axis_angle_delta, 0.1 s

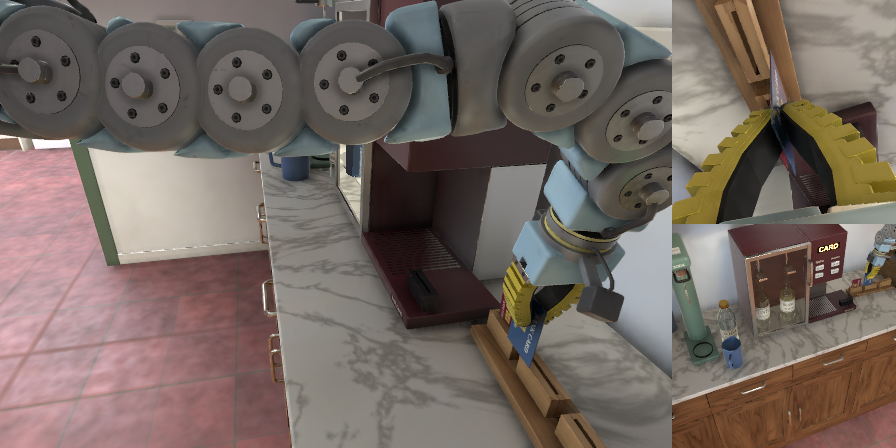R 722 -262 111, 12 23 -97, -86 51 1, 0. Base. Camera 306 -429 433, 54 71 -46, 80 -60 0

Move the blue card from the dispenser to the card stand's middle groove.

position: 0.0 -3.1 -0.3; rotation: -0.45 0.11 -0.88 0.7
base: 0.0 0.0 0.0
